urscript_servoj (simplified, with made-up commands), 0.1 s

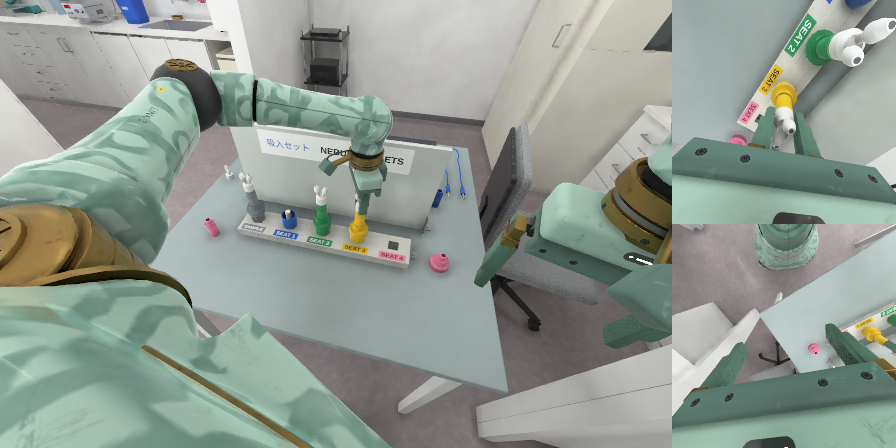R joints 125 23 -97 117 146 -99 114, 342 -49 331, 0 0 -100, -12 99 0, 110. L joints 98 49 -105 95 118 -92 30, 500 278 156, 1 0 -100, 68 74 1, 26. Torso joints 363. Base. Head 39 48. Camera 116 48 578, 52 42 -74, 63 -78 0
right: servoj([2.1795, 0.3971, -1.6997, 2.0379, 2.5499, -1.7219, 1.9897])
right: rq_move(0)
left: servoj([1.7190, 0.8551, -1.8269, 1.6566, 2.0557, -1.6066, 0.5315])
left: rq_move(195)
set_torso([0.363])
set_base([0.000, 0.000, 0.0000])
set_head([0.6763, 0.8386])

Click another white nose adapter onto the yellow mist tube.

right: servoj([2.1794, 0.3936, -1.7000, 2.0285, 2.5538, -1.7259, 1.9857])
left: servoj([1.6967, 0.8507, -1.8311, 1.6427, 2.0411, -1.5896, 0.5187])
left: rq_move(217)
set_torso([0.362])
set_base([0.000, 0.000, -0.0001])
